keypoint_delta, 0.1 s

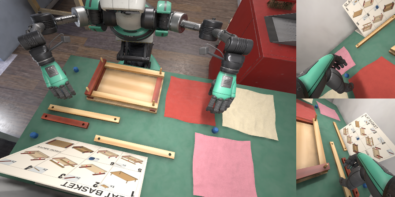R -336 578 361, 0 100 1, 52 1 -85, 37, tips 15 21 124, 21 73 125, 4 72 125, -13 73 122, -28 75 109. L 255 549 291, 0 100 0, 24 0 97, 59, tips 15 -10 124, 21 -84 126, 4 -84 125, -13 -85 122, -28 -87 109. Base. Camera 1511, 1 88 48, 100 -1 0

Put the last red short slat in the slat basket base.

R488501483511499501492499501t500501500i500500500m500500500r500500500l500500500 L500500500501501504499501495t500500500i500500500m500500500r500500500l500500500
